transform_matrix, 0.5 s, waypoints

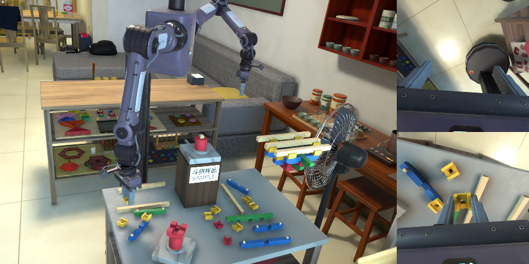R 34 -559 87, 3 6 -100, -75 66 2, 27. L 398 331 290, 0 0 -100, 0 -100 0, 110. Base. Camera 357 -1580 854, -8 91 -41, 99 14 10
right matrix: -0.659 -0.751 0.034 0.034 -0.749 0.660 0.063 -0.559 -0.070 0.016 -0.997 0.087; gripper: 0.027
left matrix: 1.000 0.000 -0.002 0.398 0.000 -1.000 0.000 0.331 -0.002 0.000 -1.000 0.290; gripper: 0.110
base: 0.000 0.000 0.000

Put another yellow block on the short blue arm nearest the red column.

right matrix: -0.377 -0.925 0.042 0.071 -0.917 0.379 0.126 -0.645 -0.133 0.009 -0.991 0.081; gripper: 0.000
left matrix: 1.000 0.000 -0.002 0.398 0.000 -1.000 -0.002 0.331 -0.002 0.002 -1.000 0.290
